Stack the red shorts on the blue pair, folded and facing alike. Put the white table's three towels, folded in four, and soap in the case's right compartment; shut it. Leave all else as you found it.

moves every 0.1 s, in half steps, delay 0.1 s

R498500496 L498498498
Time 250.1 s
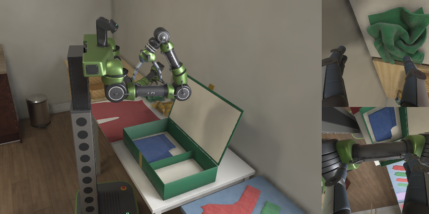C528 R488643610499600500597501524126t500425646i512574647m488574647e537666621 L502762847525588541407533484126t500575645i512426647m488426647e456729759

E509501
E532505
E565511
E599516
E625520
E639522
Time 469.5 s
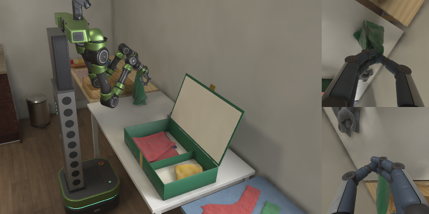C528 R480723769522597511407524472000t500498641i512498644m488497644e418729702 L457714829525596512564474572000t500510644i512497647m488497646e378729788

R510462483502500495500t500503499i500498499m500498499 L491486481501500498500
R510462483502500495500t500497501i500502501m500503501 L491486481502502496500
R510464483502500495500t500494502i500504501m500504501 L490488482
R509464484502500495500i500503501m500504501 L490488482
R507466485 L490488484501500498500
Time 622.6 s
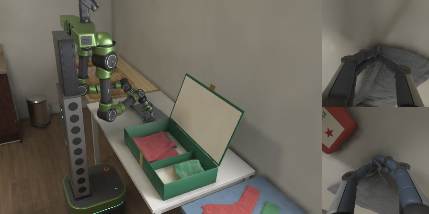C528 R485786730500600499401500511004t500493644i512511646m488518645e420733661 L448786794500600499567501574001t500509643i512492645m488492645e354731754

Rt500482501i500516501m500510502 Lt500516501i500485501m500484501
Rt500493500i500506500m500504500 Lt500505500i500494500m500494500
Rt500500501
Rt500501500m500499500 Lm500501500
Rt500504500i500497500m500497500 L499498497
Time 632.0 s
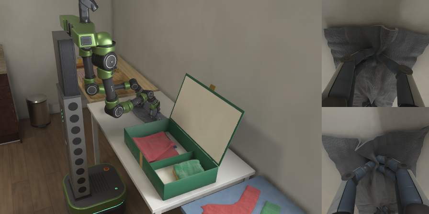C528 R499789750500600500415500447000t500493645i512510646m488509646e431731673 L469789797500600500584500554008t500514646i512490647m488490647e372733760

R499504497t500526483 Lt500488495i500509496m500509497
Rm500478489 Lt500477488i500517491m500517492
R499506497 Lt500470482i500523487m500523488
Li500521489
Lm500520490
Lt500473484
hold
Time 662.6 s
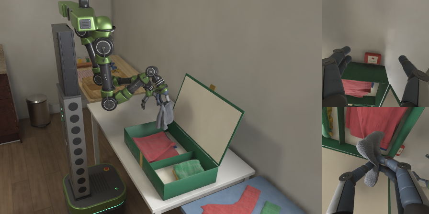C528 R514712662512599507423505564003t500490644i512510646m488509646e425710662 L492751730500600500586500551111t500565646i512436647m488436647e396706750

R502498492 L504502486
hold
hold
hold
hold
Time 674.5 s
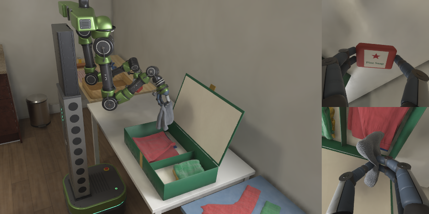C528 R515712660513599506424506564003t500490644i512510646m488509646e426710662 L462735779500600500534500594083t500551646i512451647m488451646e375710759

hold
hold
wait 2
B500499500
B498495500
B496487500
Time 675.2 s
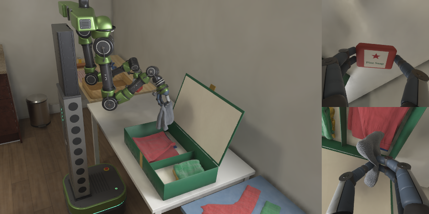C528 R515712660513599506424506564003t500490644i512510646m488509646e426710662 L462735780500600500533500594083t500551646i512451647m488451646e375710759

R497498497503500499500 B494479500
B493472500
B491465500
B489459501
B487454501
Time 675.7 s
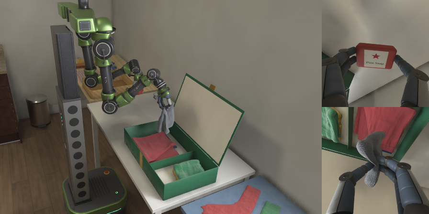C528 R518712647513599507424506564003t500490644i512510646m488509646e429710650 L465735766500600500533500594083t500551646i512451647m488451646e378710748

B486449500
B485444500
B484440501
B483436501
B482434500
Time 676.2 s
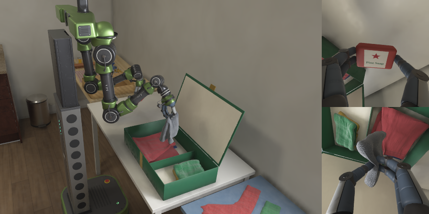C528 R524712618513599507423506564003t500490644i512510646m488509646e435710622 L471735738500600500533500594083t500551646i512451647m488451646e384710720

B481432500
B481431501
B481430501
B481431500
B481432500
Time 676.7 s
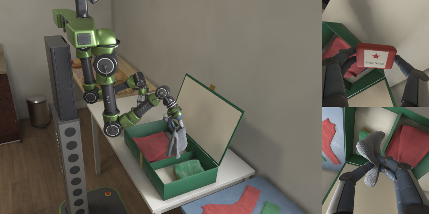C528 R532712582513599507423505564003t500490644i512510646m488509646e443710587 L479735701500600500533500594083t500551646i512451647m488451646e392710684

B482434501
B483436501
B484440500
B485444500
R496498503 B486449500
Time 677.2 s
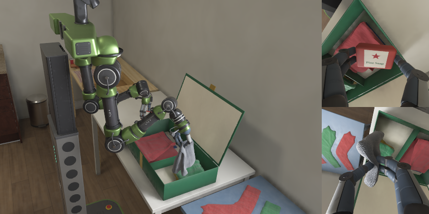C528 R540712548513599507423505564003t500490644i512510646m488509646e451710552 L487735667500600501533499594083t500551646i512451647m488451646e399710650

B488454501
B489460501
B491466500
B492472500
B494479500
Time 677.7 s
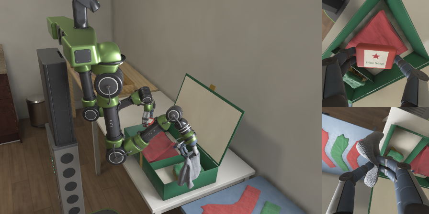C528 R545712526513599507423505564003t500490644i512510646m488509646e456710529 L491735645500600501533500594083t500551646i512451647m488451646e404710626

B496486500
hold
hold
hold
hold
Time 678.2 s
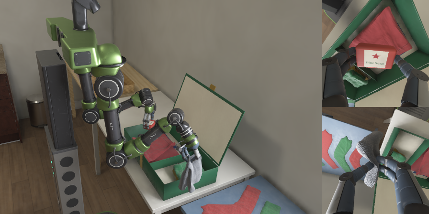C528 R546712522513599507423505564003t500490644i512510646m488509646e457710523 L492735641500600500533500594083t500551646i512451647m488451646e406710620

hold
hold
hold
hold
hold
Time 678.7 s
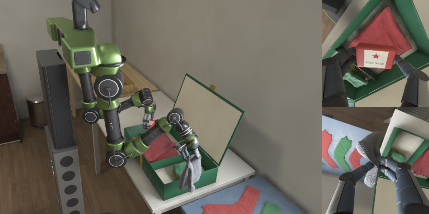C528 R546712522513599507423505564003t500490644i512510646m488509646e457710523 L492735641500600500533500594083t500551646i512451647m488451646e406710620

hold
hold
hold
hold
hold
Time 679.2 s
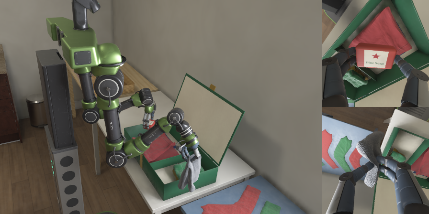C528 R546712522513599507423505564003t500490644i512510646m488509646e457710523 L492735641500600500533500595083t500551646i512451647m488451646e406710620

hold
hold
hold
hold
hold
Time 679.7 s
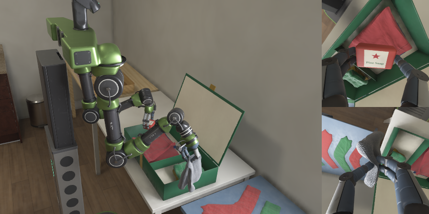C528 R546712522513599507423505564003t500490644i512510646m488509646e457710523 L492735641500600500533500595083t500551646i512451647m488451646e406710620

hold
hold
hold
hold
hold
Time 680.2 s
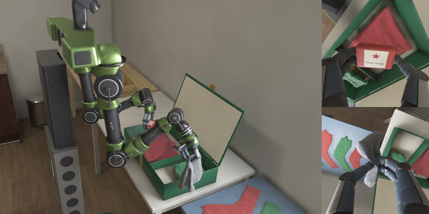C528 R546712522513599507423505564003t500490644i512510646m488509646e457710523 L492735641500600500533500595083t500551646i512451647m488451646e406710620

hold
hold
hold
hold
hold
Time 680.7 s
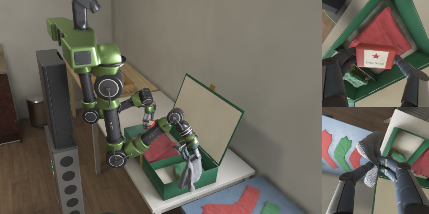C528 R546712522513599507423505564003t500490644i512510646m488509646e457710523 L492735641500600500533500595083t500551646i512451647m488451646e406710620

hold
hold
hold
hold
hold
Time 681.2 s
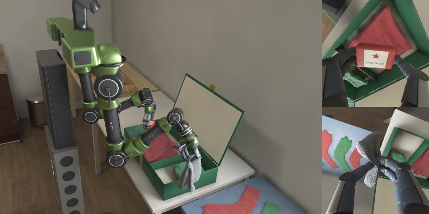C528 R546712522513599507423505564003t500490644i512510646m488509646e457710523 L492735641500600500533500595083t500551646i512451647m488451646e406710620

R491498509500502500500
R486498520500506500500
R482498529500508500500
R480498533500508500500
R480500533499508502500
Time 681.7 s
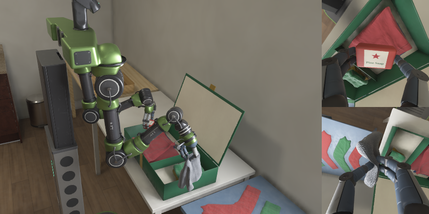C528 R544712525513599507425505566003t500490644i512510646m488509646e457710523 L492735641500600500533500595083t500551646i512451647m488451646e406710620

R480500533501508503500
R479502535501508503500
R479500536502508501500
R476502537499510502500
R475502539499510502500
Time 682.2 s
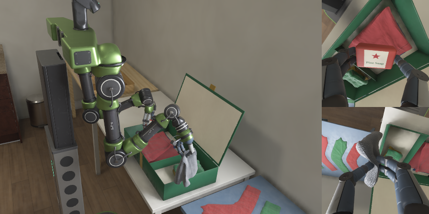C528 R541712532512599506429504570003t500490644i512510646m488509646e456710523 L492735641500600500533500595083t500551646i512451647m488451646e406710620

R474502541501512503500
R476502542501512503500
R475506544501514503500
R473512547501514503500
R473522549501514503500
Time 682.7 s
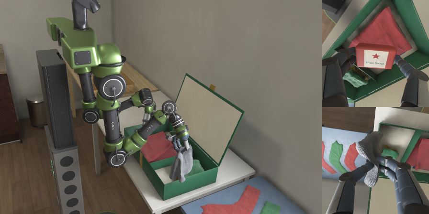C528 R536713541511599505435503576003t500490644i512510646m488509646e455710524 L492735641500600500533500595083t500551646i512451647m488451646e406710620

R472528551501514503500
R473536545500514504500
R476540537500514504500
R482544525500514504500
R489544515500512504500
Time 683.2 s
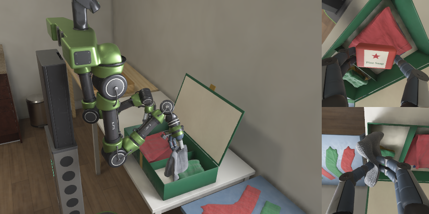C528 R531720550509600504442502582002t500490644i512510646m488509646e454710523 L492735641500600500533500595083t500551646i512451647m488451646e406710620

R494548504499510506500
R495550497499510506500
R495550496497510505500
R494550495498508504500
R494546495498508504500
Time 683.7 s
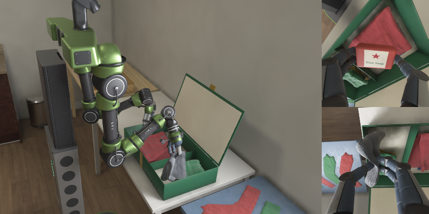C528 R530730551505600502449501586002t500490644i512510646m488509646e452710522 L492735641500600500533500595083t500551646i512451647m488451646e406710620

R494542493498506504500
R498538490498506504500
R499534488498504504500
R500532487
R499530484499502502500
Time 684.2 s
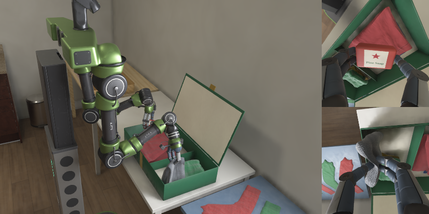C528 R529739549502600501452500588002t500490644i512510646m488509646e450710521 L492735641500600500533500595083t500551646i512451647m488451646e406710620

R500530482498504504500
R500526482
R501518489
R499508493
hold
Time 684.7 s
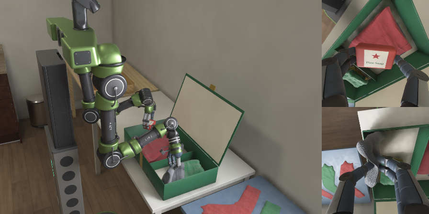C528 R529745546500600500453500588002t500490644i512510646m488509646e449710520 L492735641500600500533500595083t500551646i512451647m488451646e406710620

hold
hold
hold
hold
R499498497
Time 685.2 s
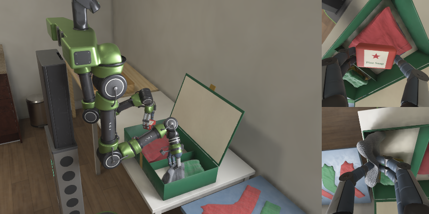C528 R530745546500600500453500588002t500490644i512510646m488509646e449710520 L492735641500600500533500595083t500551646i512451647m488451646e406710620

hold
hold
hold
hold
R500508496
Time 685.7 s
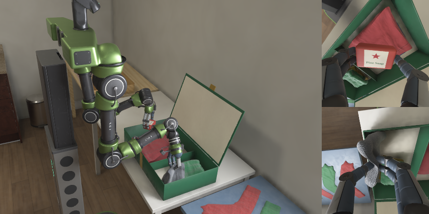C528 R530745546500600500453500588002t500490644i512510646m488509646e449710520 L492735641500600500533500595083t500551646i512451647m488451646e406710620

R501516494
R501520494500502500500
R498520495
R496516500
R492512507
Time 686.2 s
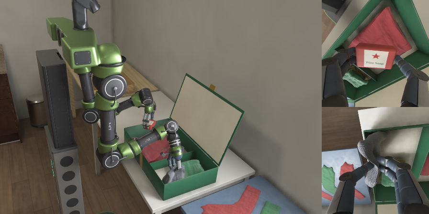C528 R530748545500600500454500589002t500490644i512510646m488509646e448710520 L492735641500600500533500595083t500551646i512451647m488451646e406710620

R488510516
R485508524
R482508529
R483508532
R483510532
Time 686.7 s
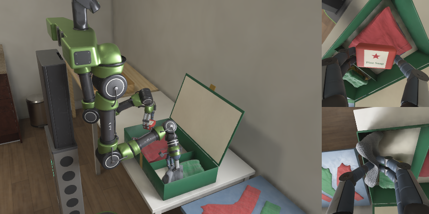C528 R528750548500600500454500589002t500490644i512510646m488509646e448710519 L492735641500600500533500595083t500551646i512451647m488451646e406710620

R484514530499500502500
R483516527
R485520528
R485522528501502503500
R484524530
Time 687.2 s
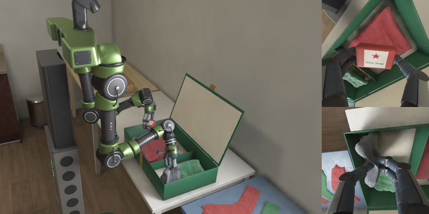C528 R525754555499600499453500588002t500490644i512510646m488509646e449710520 L492735641500600500533500595083t500551646i512451647m488451646e406710620

R484526530
R484526530499500502500
R483528527498500504500
R483528527
R484530525
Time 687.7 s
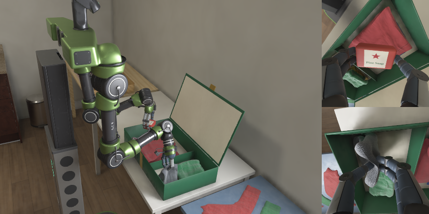C528 R522760561497600499454500589002t500490644i512510646m488509646e450710521 L492735641500600500533500595083t500551646i512451647m488451646e406710620

R485530526499500502500
R485530526
R485530526499500502500
R486528525
R487528523501502503500
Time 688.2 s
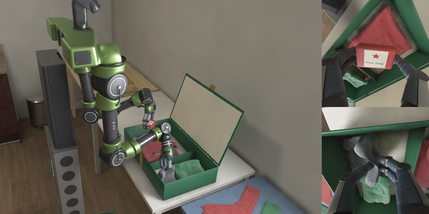C528 R519766567496600498453500588002t500490644i512510646m488509646e452710522 L492735641500600500533500595083t500551646i512451647m488451646e406710620

R486528520500502504500
R486528520
R489526519499500502500
R489526519
R490524517499500502500
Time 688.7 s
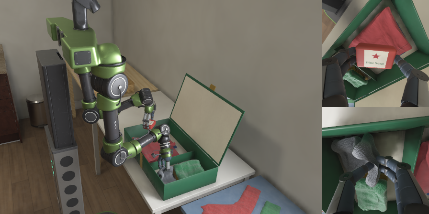C528 R517772571494600497454500589002t500490644i512510646m488509646e454710524 L492735641500600500533500595083t500551646i512451647m488451646e406710620

R491524515
R491522514
R491522514
R492520512
R492520512
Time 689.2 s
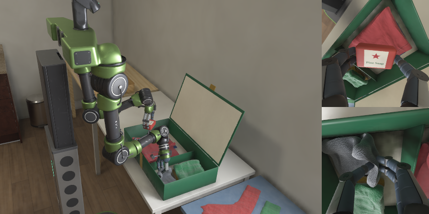C528 R515777574493600497454500589002t500490644i512510646m488509646e455710526 L492735641500600500533500595083t500551646i512451647m488451646e406710620

R493520510
R493518510
R495512506
hold
hold
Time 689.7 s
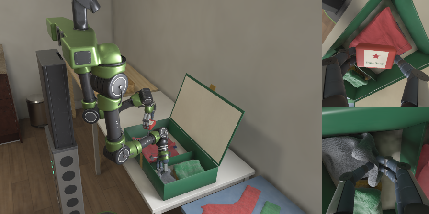C528 R514781577493600497454500589002t500490644i512510646m488509646e456710528 L492735641500600500533500595083t500551646i512451647m488451646e406710620

R498500499
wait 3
R498498499502500501500t500526484i500479489
R497498501505500503500t500518490i500486493m500485492
R497498501511500505500t500502498i500499498m500499498
R497498501517502506500t500490501i500509500m500509500
R496498503522502510500t500488502i500510501m500510501
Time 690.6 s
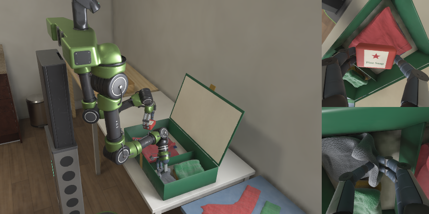C528 R514781577492600500454497588004t500490644i512510646m488510646e456710527 L492735641500600500533500595083t500551646i512451647m488451646e406710620

R498496504524502511500t500488502i500510501m500510501
R497496507524500511500t500494501i500505501m500506500
R494496508524500511500t500499500i500501500m500502500
R493496510524500511500m500499500
R492494512524502511500t500502500
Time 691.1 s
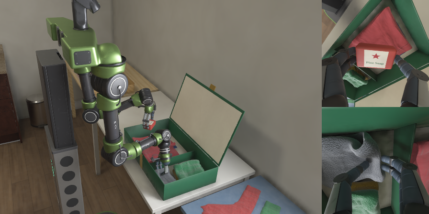C528 R513781579485598515455479587027t500477646i512521647m488521647e454710524 L492735641500600500533500595083t500551646i512451647m488451646e406710620

R491492514522502510500
R491492515522502510500
R491488515520500509500
R491486515518500508500
R491482514514500507500
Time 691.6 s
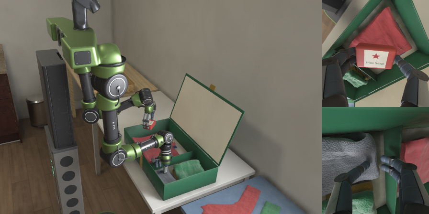C528 R512780582478593530458464583024t500479646i512520647m488520647e453710523 L492735641500600500533500595083t500551646i512451647m488451646e406710620

R492478512
R494468508504498500500
R496458503500498496500
R498450499497496492500
R502448496495496491500
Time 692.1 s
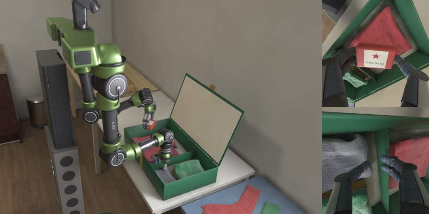C528 R510774584475590536459456580024t500479646i512520647m488520647e452710522 L492735641500600500533500595083t500551646i512451647m488451646e406710620

R503446493496494489500
R505446489494492489500
R508444482493492486500
R512444475494490484500
R516442466495490482500
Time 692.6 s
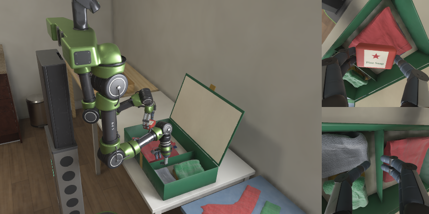C528 R512763583481593532452463579024t500479646i512520647m488520647e450710521 L492735641500600500533500595083t500551646i512451647m488451646e406710620

R520440457493490481500
R526440450491490481500
R528440445491488481500
R530442441491486481500
R532444440491484481500
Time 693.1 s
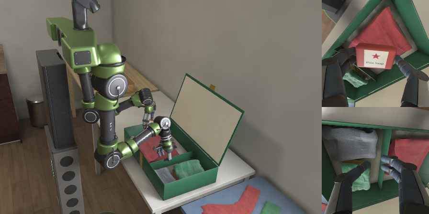C528 R517751574491596527442473577024t500479646i512520647m488520647e447710518 L492735641500600500533500595083t500551646i512451647m488451646e406710620

R535448439491482482500
R535450439489480486500
R538452438488478488500
R538454438487478490500
R540456439489478490500
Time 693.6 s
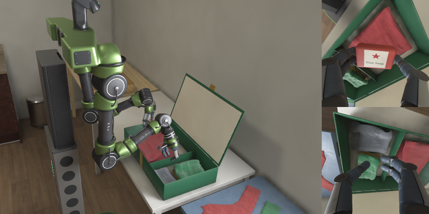C528 R524740561499598520430485570024t500479646i512520647m488520647e444710517 L492735641500600500533500595083t500551646i512451647m488451646e406710620

R540460439489480490500
R540462439489480490500
R539466441489480490500
R536468442491482491500
R536472446491482491500
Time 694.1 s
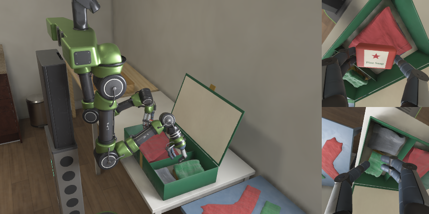C528 R533732549503599513419495559024t500479646i512520647m488520647e445710519 L492735641500600500533500595083t500551646i512451647m488451646e406710620

R535476448490484493500
R534478450490484493500
R532480451492486494500
R531484453493486492500
R529486456494488493500
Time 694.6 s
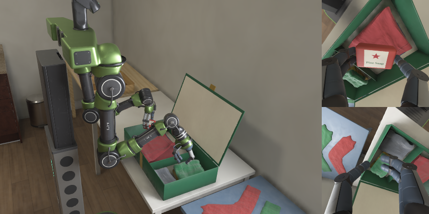C528 R541727538507600507413502549024t500479646i512520647m488520647e447710521 L492735641500600500533500595083t500551646i512451647m488451646e406710620

R528488460494488495500
R518490471495492496500
hold
hold
hold
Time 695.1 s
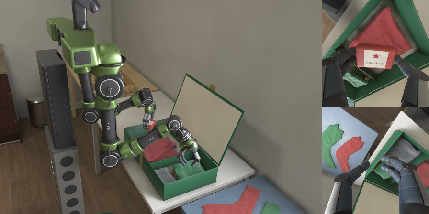C528 R546725531510599504409507542024t500479646i512520647m488520647e449710522 L492735641500600500533500595083t500551646i512451647m488451646e406710620

R496498498500500500500
hold
hold
R501498494 L504498486
R504498486500502500500 L510498474
R505498480500504500500 L513498462499498497500
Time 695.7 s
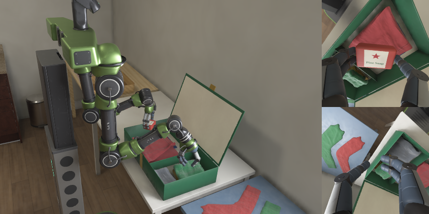C528 R546725530510599504409507542024t500479646i512520647m488520647e449710522 L493735640500600500533500594083t500551646i512451647m488451646e406710620

R507498477500506500500 L515498458
R507498477500506500500 L516500457
R507498477500506500500 L518500457498498499500
R507498477502506501500 L519500456
R506496474 L519498454
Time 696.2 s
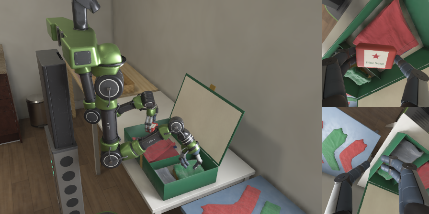C528 R548725525510599504411507545024t500479646i512520647m488520647e451710522 L497735632501600500531500595083t500551646i512451647m488451646e409710619

R506496474500506500500 L518500451499498497500
R506496472500506500500 L518500451497498496500
R506498472500506500500 L519500449
R508498473500506500500 L520500448
R508498473500508500500 L521502446499498497500
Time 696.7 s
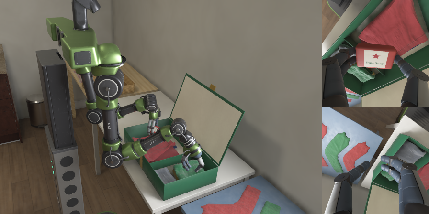C528 R550725520509599505413506549024t500479646i512520647m488520647e453710522 L501736621502600499530500595083t500551646i512451647m488451646e413709618

R509496471500508500500 L523502442
R507496470500508500500 L523504442497498496500
R508496468502508501500 L524502440497498496500
R507498470502508501500 L524504440
R507498470502508501500 L524504439497496496500
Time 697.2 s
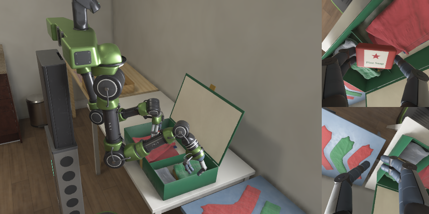C528 R552724514509599505416505554024t500479646i512520647m488520647e456710522 L506737609504600498529501596083t500551646i512451647m488451646e419708615

R507498470500508500500 L525504437
R507496470500508500500 L525506437497496496500
R507496470500508500500 L524506439496496498500
R507498470500510500500 L524508439496494498500
R507498470500508500500 L525512437496490498500
